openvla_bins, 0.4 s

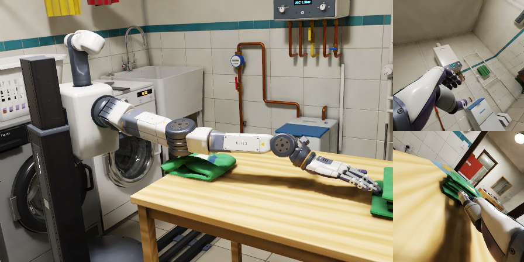R 415 182 1141, 40 91 6, 76 -30 -57, 14, tips 56 103 75, 24 128 112, 4 136 116, -16 135 108, -39 120 88. L -202 -25 2083, 90 26 35, -33 93 15, 40, tips 15 -19 124, 21 -75 125, 4 -74 125, -13 -75 121, -27 -77 109. Base. Camera 1314, -7 -96 -28

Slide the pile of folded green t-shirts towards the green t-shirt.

128 129 128 128 128 128 32 128 128 128 129 133 124 129 128 127 128 128 128 128 128 128 128 128 128 128 128 128 108 128 128 128 128 128 128 128 128 128 128 128 128 128 128 128 128 128 128
